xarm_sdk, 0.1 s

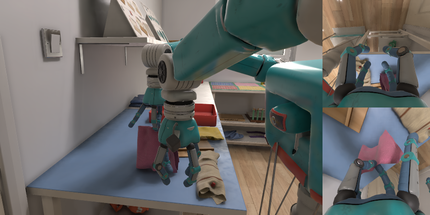R 501 4 144, 0 1 -100, 8 100 1, 0, tips 0 -7 120, 83 0 119, 0 6 120, -84 0 118. L 424 225 121, -1 1 -100, 74 67 0, 43, tips 0 29 123, 28 0 123, 0 -28 123, -28 0 123. Base. Camera 405 646 371, 12 -96 -24, -99 -13 0
right.set_servo_cartesian([500.9, 3.8, 143.9, 179.6, 0.1, 175.1])
right.set_gripper_position(0)
right.move_thumb(0.0, -7.5, 120.3)
right.move_index(82.7, 0.0, 119.0)
right.move_middle(0.0, 6.0, 119.9)
right.move_ring(-83.9, 0.0, 118.3)
left.set_servo_cartesian([423.8, 224.8, 120.7, -180.0, -0.5, 132.3])
left.set_gripper_position(292)
left.move_thumb(0.0, 28.5, 123.0)
left.move_index(28.3, 0.0, 122.8)
left.move_middle(0.0, -28.1, 122.9)
left.move_ring(-28.1, 0.0, 122.8)
base.move(0.0, 0.0, 0.0)

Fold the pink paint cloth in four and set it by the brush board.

right.set_servo_cartesian([496.7, -3.3, 150.6, 179.6, 0.0, 175.6])
right.move_thumb(0.0, 8.2, 109.6)
right.move_index(84.8, 0.0, 117.0)
right.move_middle(0.0, -16.8, 102.6)
right.move_ring(-85.1, 0.0, 117.8)
left.set_servo_cartesian([423.8, 224.8, 120.5, -180.0, -0.5, 132.3])
left.set_gripper_position(297)
left.move_thumb(0.0, 29.1, 123.2)
left.move_index(28.3, 0.0, 122.7)
left.move_middle(0.0, -29.2, 122.8)
left.move_ring(-28.4, 0.0, 122.9)
base.move(0.1, 0.0, 0.0)
